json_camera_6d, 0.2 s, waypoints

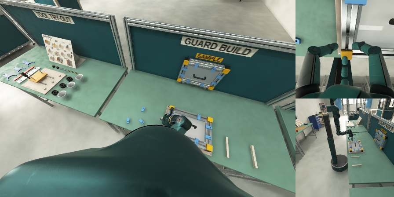R 144 211 753, 0 53 85, 68 63 -39, 42, tips 0 -29 152, 27 15 152, -25 15 152. Base. Camera 841, 0 -53 -85
{"arm": {"position": [0.144, 0.211, 0.753], "rotation": [0.737, -0.571, 0.360, 0.676, 0.625, -0.391], "gripper": 0.042, "thumb": [0.000, -0.029, 0.152], "index": [0.027, 0.015, 0.152], "middle": [-0.025, 0.015, 0.152]}, "base": [0.000, 0.000, 0.000]}

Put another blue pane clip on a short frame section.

{"arm": {"position": [0.098, 0.197, 0.752], "rotation": [0.588, -0.687, 0.427, 0.809, 0.500, -0.309], "gripper": 0.036, "thumb": [0.000, -0.026, 0.152], "index": [0.024, 0.013, 0.152], "middle": [-0.023, 0.013, 0.152]}, "base": [0.000, 0.000, 0.000]}
